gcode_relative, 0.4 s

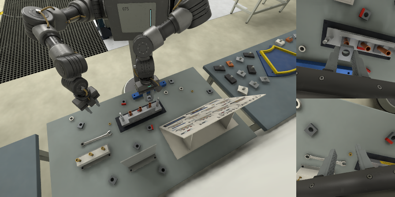R 618 -246 118, 0 0 -100, -77 64 0, 42. L 579 50 140, 15 7 -99, 41 -91 -1, 27. Base. Camera 961 40 741, -53 1 -85, 3 100 -1

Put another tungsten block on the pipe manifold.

T1 G91 G1 X27.9 Y-59.6 Z-9.9 A0.1 B0.2 C-38.9 S42.4
T2 G91 G1 X1.0 Y-0.4 Z-18.6 A0.3 B-0.3 C-0.1 S0.1
